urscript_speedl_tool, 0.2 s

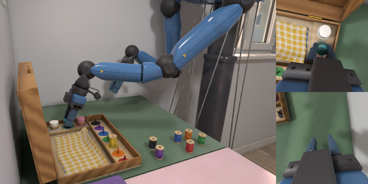R -116 314 1076, -40 89 -21, -47 0 88, 38. L -266 370 778, -33 93 -18, -47 0 89, 32. Base. Camera 410, 1 29 96, 100 -5 0

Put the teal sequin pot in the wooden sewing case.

speedl(in_tool([0.000, 0.000, 0.000, 0.00, 0.00, 0.00]), a=5) # right
rq_move(151) # right
speedl(in_tool([-0.005, 0.000, 0.014, 0.00, 0.00, 0.00]), a=5) # left
rq_move(185) # left
set_base([0.000, 0.000, 0.00])
